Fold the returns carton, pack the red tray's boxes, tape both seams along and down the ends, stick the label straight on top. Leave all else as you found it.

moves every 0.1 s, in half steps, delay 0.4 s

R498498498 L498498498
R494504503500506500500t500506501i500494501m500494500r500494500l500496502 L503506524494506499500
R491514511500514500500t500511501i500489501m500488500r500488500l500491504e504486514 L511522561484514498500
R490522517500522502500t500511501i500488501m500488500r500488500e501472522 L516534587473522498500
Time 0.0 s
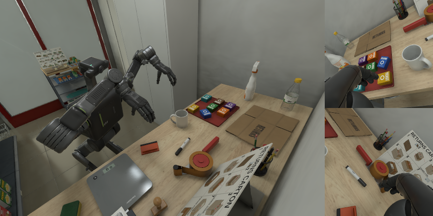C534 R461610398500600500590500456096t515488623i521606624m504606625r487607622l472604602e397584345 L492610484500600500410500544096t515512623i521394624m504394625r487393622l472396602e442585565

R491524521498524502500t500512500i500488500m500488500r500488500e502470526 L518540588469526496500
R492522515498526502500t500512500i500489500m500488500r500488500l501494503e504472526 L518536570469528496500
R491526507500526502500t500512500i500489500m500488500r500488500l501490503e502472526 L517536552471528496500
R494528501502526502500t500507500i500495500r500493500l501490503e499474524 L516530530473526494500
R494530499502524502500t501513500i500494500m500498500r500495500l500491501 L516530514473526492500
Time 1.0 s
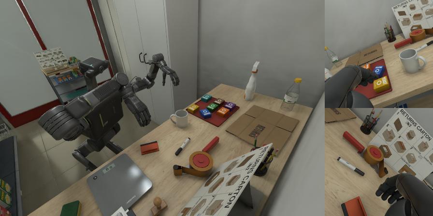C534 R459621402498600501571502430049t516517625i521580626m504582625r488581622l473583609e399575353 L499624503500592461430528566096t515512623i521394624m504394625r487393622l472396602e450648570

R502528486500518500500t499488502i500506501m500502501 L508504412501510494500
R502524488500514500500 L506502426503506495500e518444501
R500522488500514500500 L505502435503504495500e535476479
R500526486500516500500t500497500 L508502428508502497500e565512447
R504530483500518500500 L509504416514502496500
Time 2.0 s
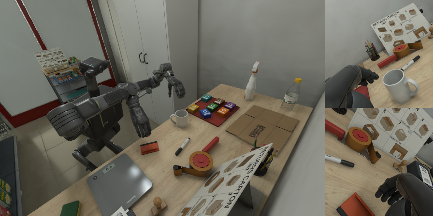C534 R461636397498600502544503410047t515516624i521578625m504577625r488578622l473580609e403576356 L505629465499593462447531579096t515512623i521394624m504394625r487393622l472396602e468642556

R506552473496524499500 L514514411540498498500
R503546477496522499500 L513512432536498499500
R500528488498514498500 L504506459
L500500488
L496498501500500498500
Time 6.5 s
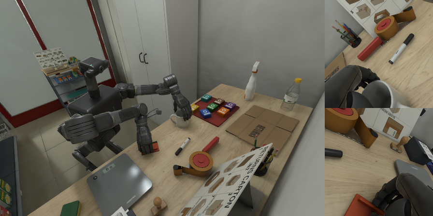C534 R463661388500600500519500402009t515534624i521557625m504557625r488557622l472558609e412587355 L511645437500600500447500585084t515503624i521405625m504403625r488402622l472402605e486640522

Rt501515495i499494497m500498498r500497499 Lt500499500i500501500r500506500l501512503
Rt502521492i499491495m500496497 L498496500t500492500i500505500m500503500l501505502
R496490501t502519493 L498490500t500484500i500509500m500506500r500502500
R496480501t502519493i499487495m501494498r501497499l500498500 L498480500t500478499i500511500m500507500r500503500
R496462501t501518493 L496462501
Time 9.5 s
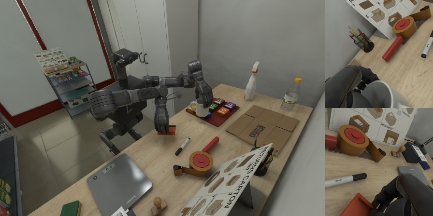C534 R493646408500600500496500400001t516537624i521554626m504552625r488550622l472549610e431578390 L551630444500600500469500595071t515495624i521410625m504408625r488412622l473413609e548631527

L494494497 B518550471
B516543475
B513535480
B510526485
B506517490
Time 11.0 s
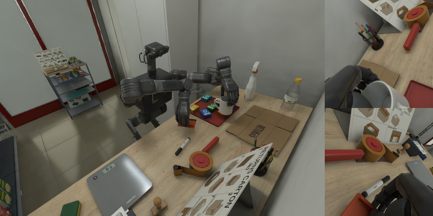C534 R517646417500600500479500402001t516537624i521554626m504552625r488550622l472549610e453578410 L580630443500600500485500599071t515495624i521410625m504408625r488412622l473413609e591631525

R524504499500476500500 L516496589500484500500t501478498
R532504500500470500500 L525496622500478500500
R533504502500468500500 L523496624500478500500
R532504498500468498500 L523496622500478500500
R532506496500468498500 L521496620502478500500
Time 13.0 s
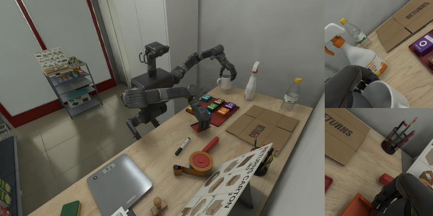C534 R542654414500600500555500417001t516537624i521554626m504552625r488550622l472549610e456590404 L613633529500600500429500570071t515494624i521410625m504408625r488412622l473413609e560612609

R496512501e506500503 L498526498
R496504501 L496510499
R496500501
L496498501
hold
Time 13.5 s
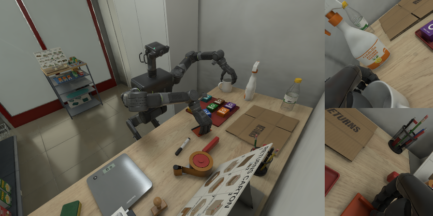C534 R543661414500600500557500418001t516537624i521553626m504552625r488550622l472549610e458592403 L615645531500600500427500568071t515494624i521410625m504408625r488412622l473413609e555610612

hold
Rt499509497i500493497m500498499r500499500 L498500500t500489500i500506500m500504500r500502500
Rt500501500i500500501m500499500r500499500 Lt500501500i500501500m500501500r500501500
Rt500499500i500501500m500501500r500501500l500501500 Li500499500m500499500r500499500l500499500
R498500500t500499500i500502500m500502500r500502500l500502500 Lt500501500i500498500m500498500r500498500l500498500
Rt500499500i500505500m500503500r500503500l500503500 Lt500501500i500498500m500498500r500497500
Rt500498499i500504499m500503500r500504500l500504500 Lt500502500i500497500m500497500r500497500l500498500
Rt500492499i500514498m500511500r500511500l500510500 Lt500509500i500493500m500492500r500491500l500490496
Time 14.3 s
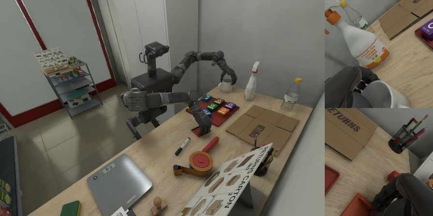C534 R543661414500600500557500418003t516536624i521554627m504552625r488550622l472549610e458592403 L615645531500600500427500568073t515496624i521409625m504407625r487411621l473413609e555610612

Rt499484500i500520496m500514500r500516500l500519500 Lt500513499i500489500m500489500r500487500
Rt499482500i500522497m500521500r500519500l500518500 Lm500492500
Rt500482500i500514500r500512500l500516500 Lm500498500l499494497
Rt500486500i500505502r500510499l500512500
Rt500495500
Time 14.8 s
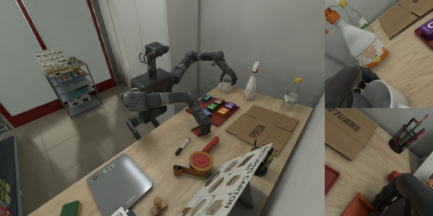C534 R543661414500600500557500418022t515528624i521565625m504563625r488562622l472561610e458592403 L615645531500600500427500568091t515505624i521400625m504398625r487401622l473404606e555610612

Rt500503501 Ll500498499
Rt500506500i500499500
hold
Rt500504500
R498492498
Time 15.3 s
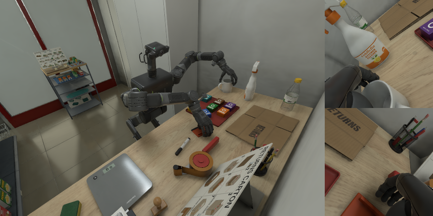C534 R543661414500600500557500418053t515510624i521578625m504578625r488577621l472580610e458592403 L615645531500600500427500568096t515510623i521397625m504396625r487396622l472399604e555610612

R498482500
R498462500 L496490501
R498442500 L496480501
R501440496t500499500 L498460500
R507454489500500502500 L498440498
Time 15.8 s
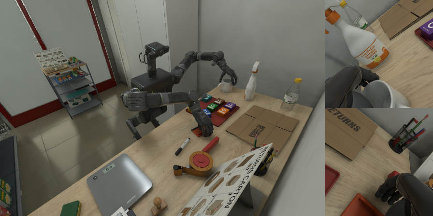C534 R543660414500600500557500418047t515516624i521578625m504578625r488578621l472580610e457592404 L615645531500600500427500568096t515510623i521397625m504396625r487396622l472397603e555610612

R512472484499500504500 L493434493494506499500
R516480482 L481446482484516498500i500499500
R516480482499500504500 L472460474473526498500
R514478482 L469466468469530496500
R514478482499500504500 L469468464469530496500
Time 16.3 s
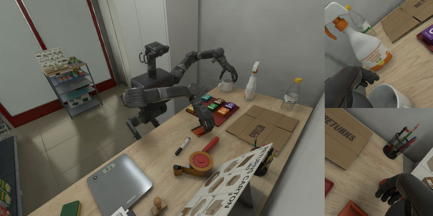C534 R544649413499600500557501418047t515516624i521578625m504578625r488578621l472580610e457588405 L615636531500600499428501569096t515510623i521397625m504396625r487396622l472397603e557611611

R516480482 L470468458469530498500
R516482482498500502500 L473470453469528498500
R515486480498500502500 L477472449467528498500
R515486478 L478472441467528498500
R515488478498500502500 L478474432468530500500
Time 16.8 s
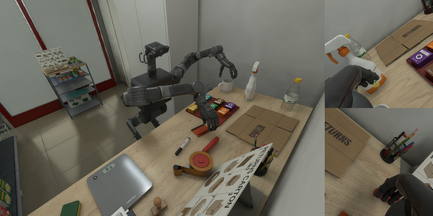C534 R548645409495600499557502418047t515516624i521578625m504578625r488578621l472580610e460587407 L608628523500597477445520581096t515510623i521396625m504396625r487396622l472397603e555614613

R517486477 L482476418470528502500
R517488477496500503500 L488482403470526504500
R517488475 L497490389475520506500
R515490476 L506498380481514507500
R515492476 L513508379491506507500
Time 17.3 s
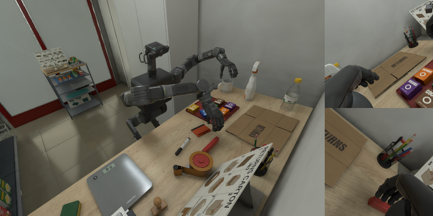C534 R553642404493600498557502418047t515516624i521578625m504578625r488578621l472580610e463588408 L603621507492588453465541584096t515510623i521396625m504396625r487396622l472397603e561619609

R515494478498498500500 L520516380499500506500
R517496477 L524524384505494507500
R517496477498498498500 L531530387511488507500e560516395
R517498477 L535536392519484505500e550508396
R515496478 L538540394525480503500
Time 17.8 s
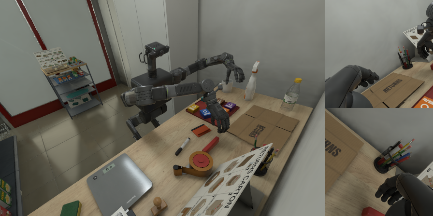C534 R558640397492600496558502418047t515516624i521578625m504578625r488578621l472580610e467589410 L606623476481581445471549582096t515510623i521396625m504396625r487396622l472397603e579625591

R515498478 L538548398529476502500
R517500477498498498500 L539550404532474500500
R519502479 L539552416534474497500
R520504481497496496500 L534550425535474493500
R520502483 L531550433537474491500
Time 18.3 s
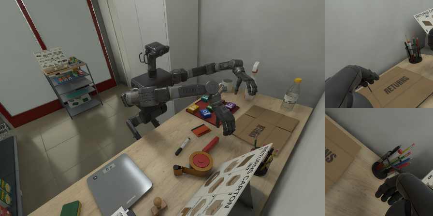C534 R562640392493600496558501419047t515516624i521578625m504578625r488578621l472580610e470592411 L614632453483588455459535584096t515510623i521396625m504396625r487396622l472397603e591627565

R518504481499496496500 L528548440537476491500
R520504481 L525548448537478489500
R520504481499498496500 L524548454537480487500e484478401
R516502486500498498500 L515540466531484488500
L508520483
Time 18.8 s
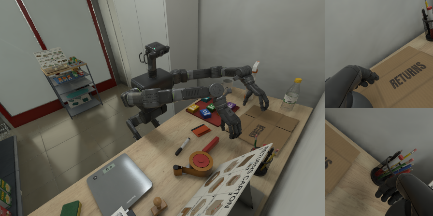C534 R568641387495600495561499420047t515516624i521578625m504578625r488578621l472580610e475595412 L623646434494598483443511581096t515510623i521396625m504396625r487396622l472397603e593624538

L501504496505496495500
hold
hold
L496516503
L498536500
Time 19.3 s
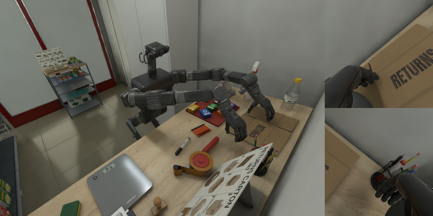C534 R571642384496600495562498421047t515516624i521578625m504578625r488578621l472580610e478598414 L626653429500600499436501577096t515510623i521396625m504396625r487396622l472397603e591621524

L498542502
L498532502
L496518503
L496512501
L488510498
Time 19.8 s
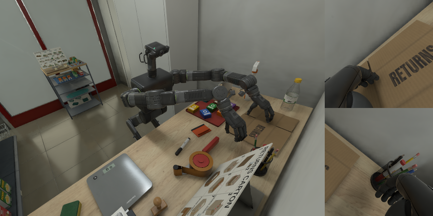C534 R571642384496600494561498421047t515516624i521578625m504578625r488578621l472580610e478598414 L627659429501600499436501577096t515510623i521396625m504396625r487396622l472397603e591623524

L477510495502498502500
L462508491
L450508487502496502500m502503501
L442508486502496502500t502499500m502505501
L440508486502494502500e498496486
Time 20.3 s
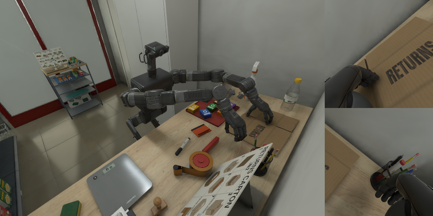C534 R571642384496600494561498421047t515516624i521578625m504578625r488578621l472580610e478598414 L625660429502600498435503576096t514510623i521396625m503394625r487396622l472397603e591625525

L446508487502494502500t503499500m502506501
L452508489t504499500m502506501
L464508491503498504500m502507501
L473506494t505497501m502507502
L484502498t504497501
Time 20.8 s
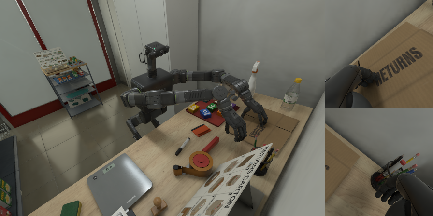C534 R571642384496600494561498421047t515516624i521578625m504578625r488578621l472580610e478598414 L615660426502600498432503573096t513510623i521396625m503393624r487396622l472397603e591624523

L490494499502500502500t503497501m502507502
L494480499
L494466501t500500501m501506501
L496468501t497503500m500501500
L496482503m499496499
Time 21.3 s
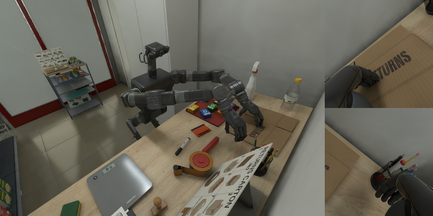C534 R571642384496600494561498421047t515516624i521578625m504578625r488578621l472580610e478598414 L610660425502600499431502573096t517507624i521396625m504396625r487396622l472397603e591623522

Lm499495499
Lt499501500
hold
L506500499500502500500
L522506499500506500500
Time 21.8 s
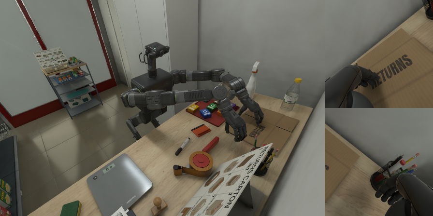C534 R571642384496600494561498421047t515516624i521578625m504578625r488578621l472580610e478598414 L610655425501600500431501573096t516509624i521396625m505398626r487396622l472397603e590621521

L538512501500508500500
L544516500500510500500
L536518501
L518518500
L504512499498502498500
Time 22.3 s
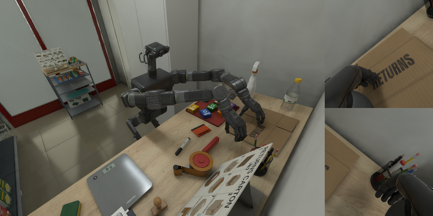C534 R571642384496600494561498421047t515516624i521578625m504578625r488578621l472580610e478598414 L614657425501600500434501575096t515510624i521396625m504397625r487396622l472397603e590622521

L496508501
L496508501500500500500m500499500
L498506500m500499500
hold
Lm500498501
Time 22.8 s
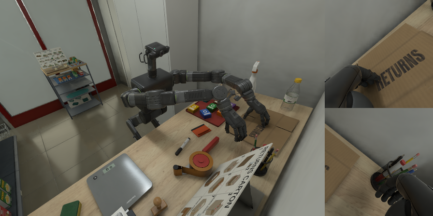C534 R570642384496600494561498421047t515516624i521578625m504578625r488578621l472580610e478598414 L619660425501600498436502577096t515510624i521396625m504397625r487396622l472397603e591624522

L492508499
L481508497502498502500
L469508492502496502500m500497500
L456508488502496502500
L447506485502496502500m502501500
L443506486502496502500t502500500m502503501
L443506486502496502500t503500500m502504501
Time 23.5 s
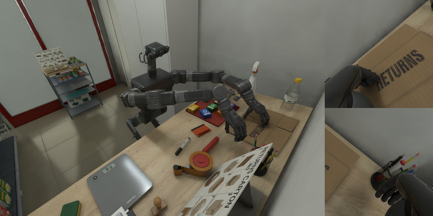C534 R571642385496600494561498421047t515516624i521578625m504578625r488578621l472580610e478598414 L618660424502600498435503576096t514510624i521396625m502395625r487396622l472397603e590625521

L448506487502496502500m502505501
L458506490502496502500t503500500m502506501
L471506492m502506501
L481506497m502506501
Lm502506502
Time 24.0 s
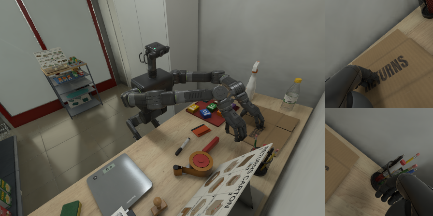C534 R571642384496600494561498421047t515516624i521578625m504578625r488578621l472580610e478598414 L607660421502600498432502574096t514510624i521396625m503392625r487396622l472397603e589624518

Lm501507502
Lm501507502
hold
L499502504502498502500t500500499m501508501
L517486520505492503500
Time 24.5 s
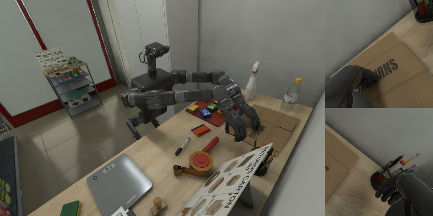C534 R571642384496600494561498421047t515516624i521578625m504578625r488578621l472580610e478598414 L603660420502600498431503573096t516510624i521396625m504394625r487396622l472397603e589624517

L542468539505482503500t499500500m501508501
L571468561506472503500
L587480573506466503500t499500501m499497500e508484531
L596496580506464503500m499495499e509490533
R498500502 L598498577506462503500m499495499e506492527
R510514513504496497500 L595500576506462501500e505496522
